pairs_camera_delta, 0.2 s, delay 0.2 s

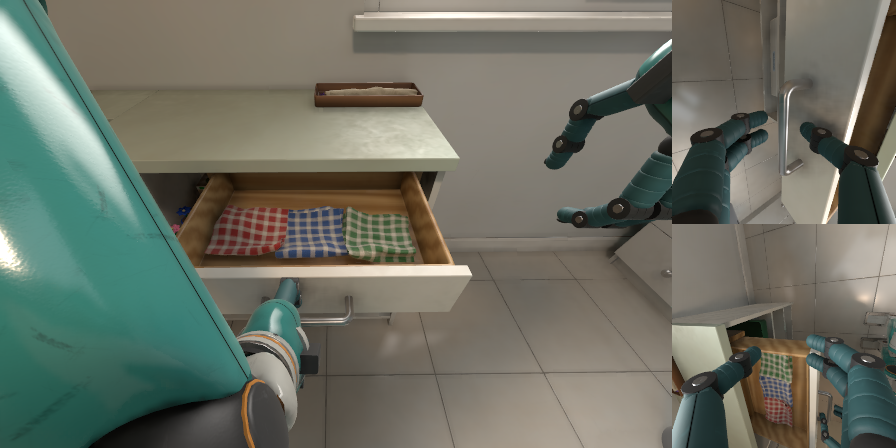R 245 -42 261, 1 43 90, -1 90 -43, 49, tips 0 -34 146, 12 33 147, -12 33 146. L -55 130 330, 1 15 99, 2 -99 15, 35, tips 0 26 146, 12 -26 147, -12 -25 147. Base. Head 0 44. Camera 1046, 0 -72 -69

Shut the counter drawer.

R: position x=+1 y=+0 z=+0 grip=+1 thumb thumb_x=+0 thumb_y=+0 thumb_z=+0 index index_x=+0 index_y=+1 index_z=+0 middle middle_x=+0 middle_y=+0 middle_z=+0 | L: position x=+1 y=+3 z=+14 rotation rx=-0.1 ry=+0.1 rz=+0.0 grip=-1 thumb thumb_x=+0 thumb_y=+1 thumb_z=+0 middle middle_x=+0 middle_y=+0 middle_z=+0 | base forward=+0 left=+0 turn_left=+0.0
